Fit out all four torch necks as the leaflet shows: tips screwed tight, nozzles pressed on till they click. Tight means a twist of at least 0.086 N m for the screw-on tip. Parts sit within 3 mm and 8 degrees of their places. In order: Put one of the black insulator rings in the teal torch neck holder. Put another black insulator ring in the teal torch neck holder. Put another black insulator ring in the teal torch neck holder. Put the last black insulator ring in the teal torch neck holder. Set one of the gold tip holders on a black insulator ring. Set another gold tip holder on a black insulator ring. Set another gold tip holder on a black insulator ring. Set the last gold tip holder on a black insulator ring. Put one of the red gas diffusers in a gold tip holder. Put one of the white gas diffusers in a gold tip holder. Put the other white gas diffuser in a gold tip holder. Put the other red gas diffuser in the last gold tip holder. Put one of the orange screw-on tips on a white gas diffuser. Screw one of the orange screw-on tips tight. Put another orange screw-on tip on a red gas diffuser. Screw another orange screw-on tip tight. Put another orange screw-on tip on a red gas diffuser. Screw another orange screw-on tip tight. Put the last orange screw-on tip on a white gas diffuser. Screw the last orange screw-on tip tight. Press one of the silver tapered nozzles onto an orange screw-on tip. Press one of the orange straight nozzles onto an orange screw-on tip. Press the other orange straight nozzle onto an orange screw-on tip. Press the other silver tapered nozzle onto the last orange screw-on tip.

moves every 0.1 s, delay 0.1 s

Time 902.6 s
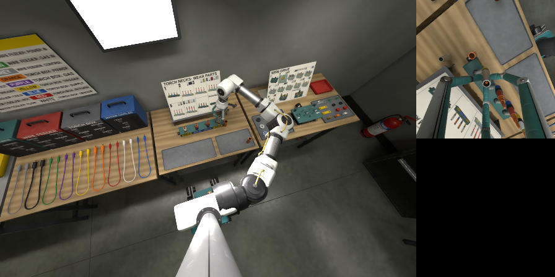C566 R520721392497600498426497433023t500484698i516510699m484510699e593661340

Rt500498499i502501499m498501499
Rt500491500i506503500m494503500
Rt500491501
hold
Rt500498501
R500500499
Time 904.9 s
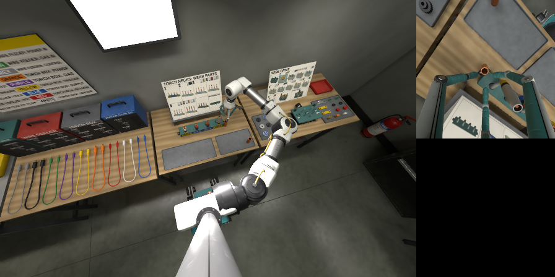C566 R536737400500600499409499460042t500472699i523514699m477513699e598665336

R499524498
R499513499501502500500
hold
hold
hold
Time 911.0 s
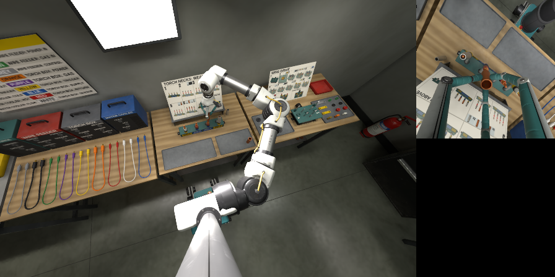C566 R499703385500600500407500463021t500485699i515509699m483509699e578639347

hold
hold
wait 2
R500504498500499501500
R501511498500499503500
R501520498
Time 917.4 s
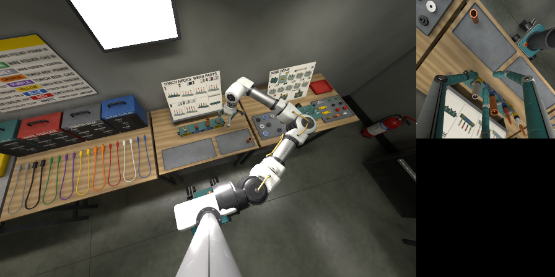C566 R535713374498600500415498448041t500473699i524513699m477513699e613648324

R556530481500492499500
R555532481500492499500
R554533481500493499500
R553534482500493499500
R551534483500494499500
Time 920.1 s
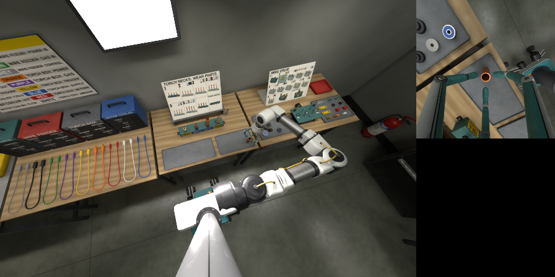C566 R579744360500600501426500433041t500473699i524513699m477513699e632654290

R498519499
R499522499
R500519499
R500514498t500502500i498499500m502499500
R499508499t500504500i496498500m504498500
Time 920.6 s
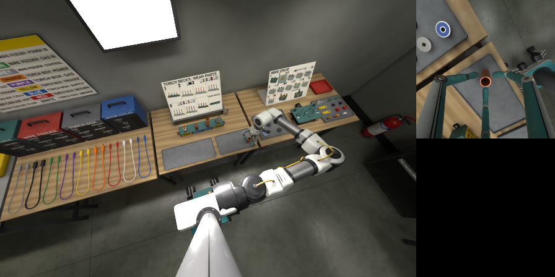C566 R579752360500600500426500433041t500473699i523513699m477513699e631654293

Rt500504500
R499501499t500504500i496498500m504498500
Rt500504500i496498500m504498500
Rt500504500i496498500
Rt500504500i496498500m503498500
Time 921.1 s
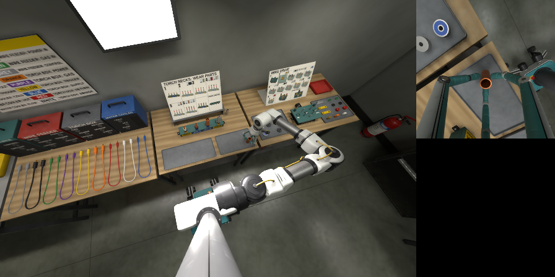C566 R579753360500600500426500433026t500481699i517510699m483510699e631654293

Rt500504500i496498500m504498500
Rt500501500i499499500m501499500
R499495499t500504499i494496498m506496498
R499488499t500508497i488493496m511493496
R495478499t500511496i486492494m514492494
R488467500m513493495
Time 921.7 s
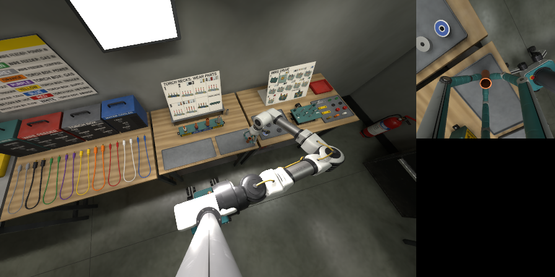C566 R579749360500600500426500433022t500483699i515508699m485509699e631654292

R475460501t500509497i487493495
R461457504
R450459505
R444461506
R441464506
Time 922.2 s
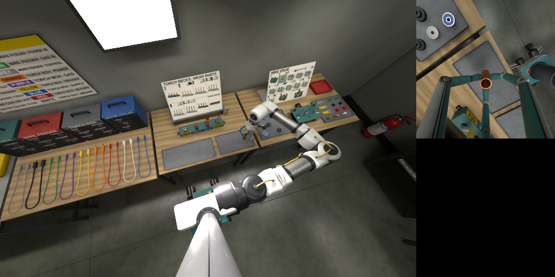C566 R564734362500600500426500433022t500483699i515508699m485509699e627654301

R440466506
R438467507
R438469507
R438470508
R437471507
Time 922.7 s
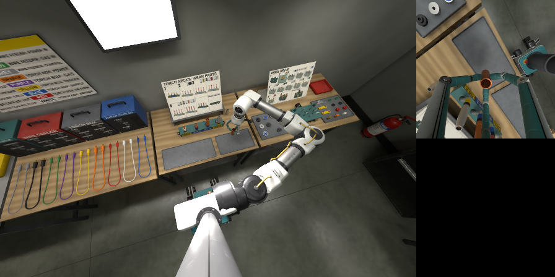C566 R539721366501600500426500433022t500483699i515508699m485509699e614653322

R437472507
R437473508
R436474509
R436474509i486494495m512492495
R436476509
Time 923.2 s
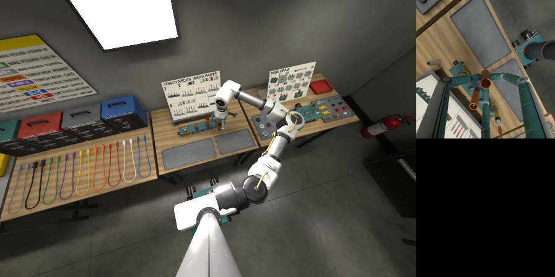C566 R510709371501600499426500433022t500483699i515509699m485509699e594650340

R436477510
R436480510501500501500
R437482511
R443487511
R451491512
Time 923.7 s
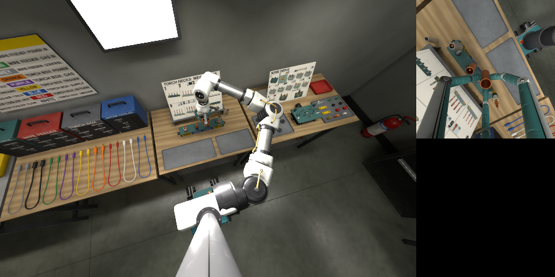C566 R485702376500600499426500433022t500483699i515509699m485509699e571646351

R463497511
R476502509
R487503506
R494502503
hold
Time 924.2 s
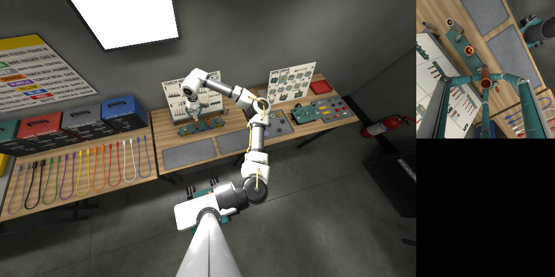C566 R477703380500600500426500433022t500483699i515509699m485509699e561646354

hold
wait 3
Ri487492495
hold
hold
R499505499
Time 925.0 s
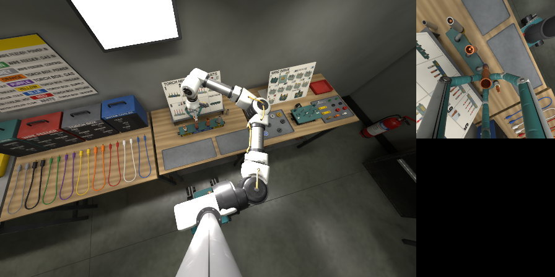C566 R477703380500600500426500433022t500483699i515508699m485509699e561646354

R499512499499500500500
R499520499
R499524499
R499524498
R500521498
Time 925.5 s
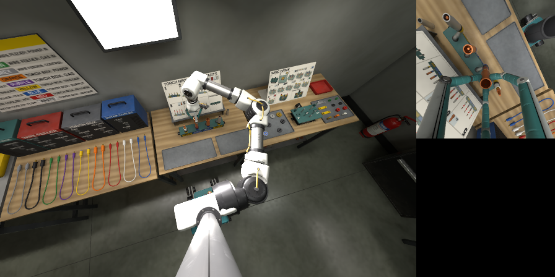C566 R477711380500600499426499433022t500483699i515508699m485509699e561650354

R499516499
R500512499
R499509498
R499507498
hold
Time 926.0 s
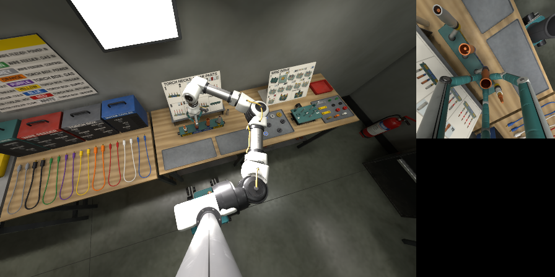C566 R477717380500600499426499433022t500483699i515508699m485509699e561652354

hold
hold
R500504499t500511497i483491494m516491494
R500508499t500520493i473486488m526485488
R500511499t500525490i467482484m531481484
R499513499m531481485
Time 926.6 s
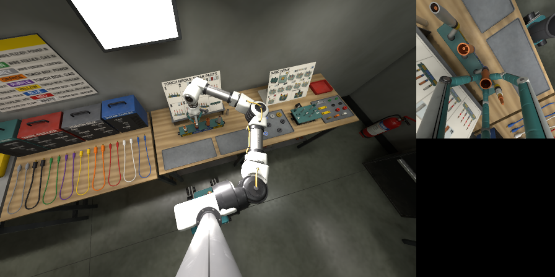C566 R477719380500600499426499433020t500484698i515508698m486509698e561654354

R499513499
R500515499t500523492m532481485
R500515499i467481484
R500512499
hold
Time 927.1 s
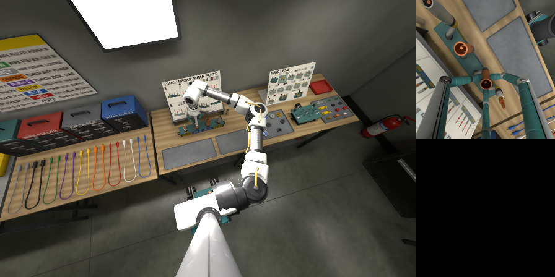C566 R477723380500600499426499433020t500485698i515508698m486509698e561655354

hold
R500504499
R500501499
R500498499
R499496499
R499495499
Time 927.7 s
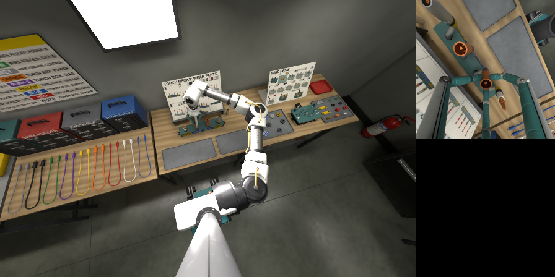C566 R477723380500600499426499433020t500485698i515508698m486509698e561655354

hold
hold
R500498498t500517494i474486489m524485489
R500499498t500506498i491495497m508495497
Rt500499500i501500500m499500500
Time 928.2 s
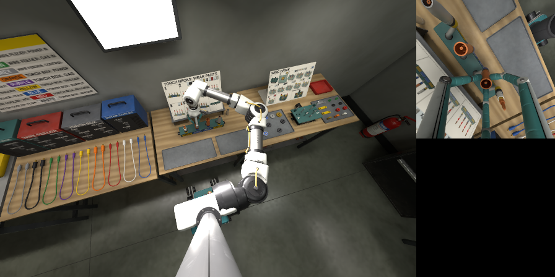C566 R477722380500600499426499433024t500483698i516509699m484510699e562655354

Rt500499500i501501500m499500500
R499499499t500499500i501501500m499501500
Rt500498500i501501500m499501500
Rt500495500i504502500m496502500
Rt500494501i505503500m495502500
Rt500495501
Rm498501501
R500494498t500497500i502501500m498501500
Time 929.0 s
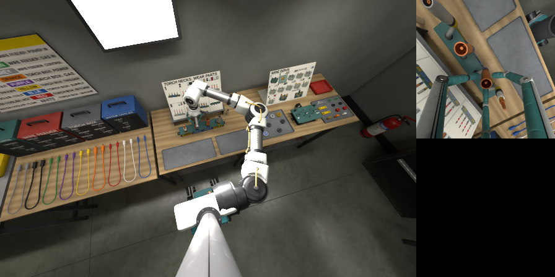C566 R477722380500600499426499433037t500475699i522513699m479513699e562655354

R500487498500501500500m498501500
R501475499500502500500
R503464500500503500500
R508453504500504500500
R514445507500505500500
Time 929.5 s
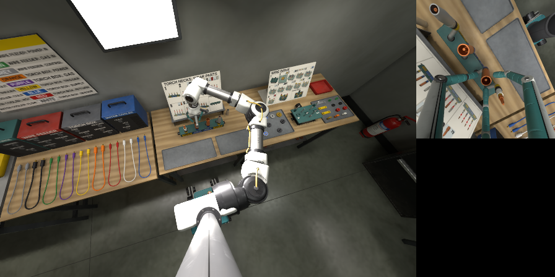C566 R478714380500600499424499434042t500473699i524514699m477514699e562651354

R523443511500507500500
R531445515500508499500
R540453519500509499500e524474491
R547462524500510499500e527472489
R552475528500510500500e532479487
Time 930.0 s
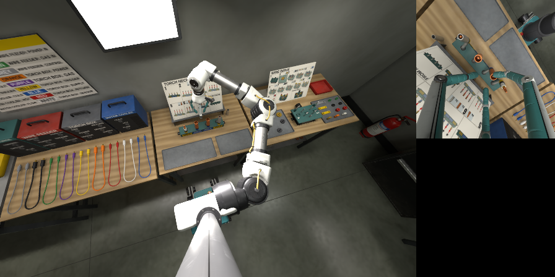C566 R492691388500600499417499444042t500473699i524514699m477514699e570640351

R555489531500510500500e531491488
R555504532501511499500e530502489
R553515532501511499500e528510490
R550525531501511499500
R547533529500511499500
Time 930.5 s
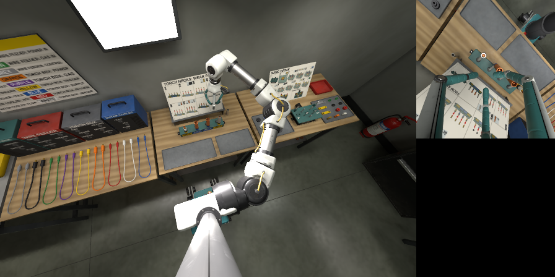C566 R514693401500600499409499458042t500473699i524514699m477514699e582639346

R543539529500511499500
R540544527501511499500
R536547527501511500500
R533550525501511500500
R530552525501510500500
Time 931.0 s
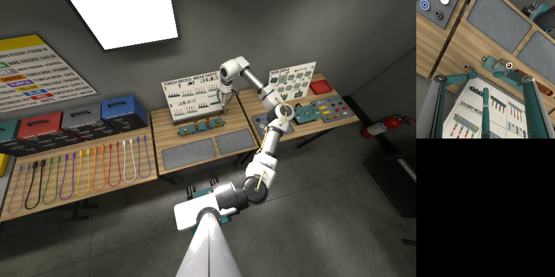C566 R530709412500600499404500471042t500473699i524514699m477514699e587647344

R527554525501509499500
R523554525501508499500
R518553524501508499500
R513548522501506500500
R508541519501505500500
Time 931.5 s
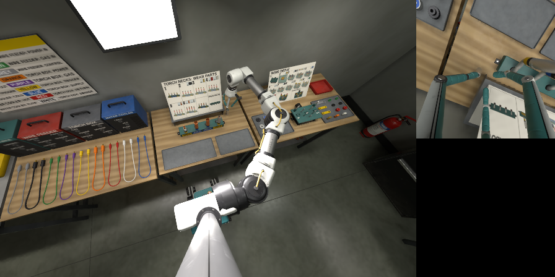C566 R541734424500600499401500484042t500473699i524514699m477514699e583657346

R504531515
R501522510501502500500
R499512505
hold
R499500500
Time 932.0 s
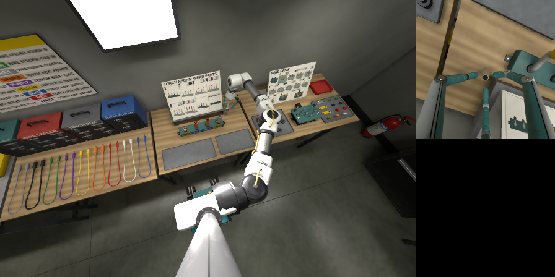C566 R542744428500600499401500488042t500473699i524514699m477514699e579661348

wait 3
R499498498
hold
hold
R499505498
R499512498501501500500
R499519498
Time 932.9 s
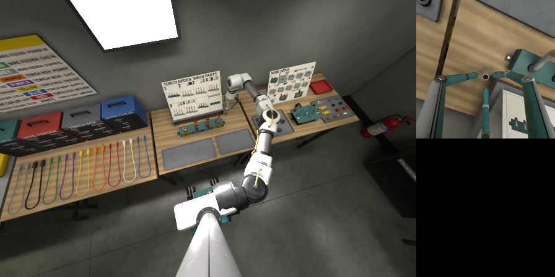C566 R542745429500600500401500488042t500473699i524514699m477514699e579662348

R499521498
R499519498
R499514498t500502500i498499500m501499500
R499508498t500504500i496498500m503498500
hold
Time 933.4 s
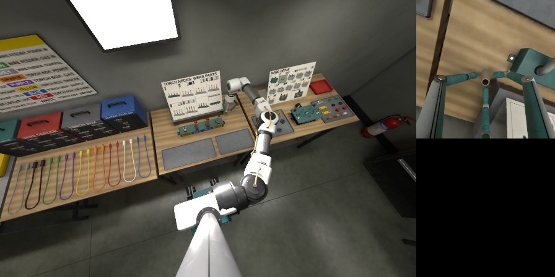C566 R542753429500600500401500488038t500475699i522513699m478513699e578666347

Rt500504500i496498500m503498500
Rt500504500i496498500m503498500
Ri496498500m503498500
Rt500504500i496498500m503498500
Ri497498500m503498500
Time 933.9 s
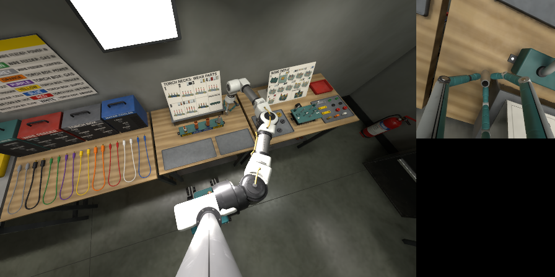C566 R541754429500600500401500488027t500480699i516510699m482510699e578666347

Rt500504500i497498500m503498500
Rt500499500i501500500m503498500
R500498498t500501499i498498499m502499499
R501492495t500506498i492495497m507496497
R502485491t500508498i490494497m508495497
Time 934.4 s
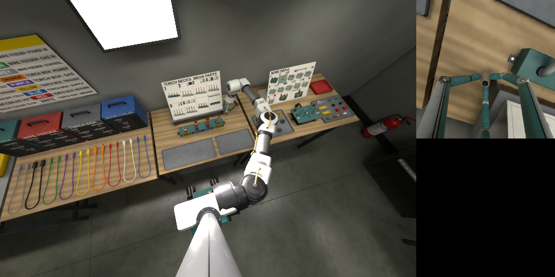C566 R542753428500600500401500488021t500483699i514508699m485509699e579666347

R503473484i491495497
R504465479
R502460475t500507498m509494497
R497460473t500508498i490494497m510493497
R486457471t500509497i489493496m512492496
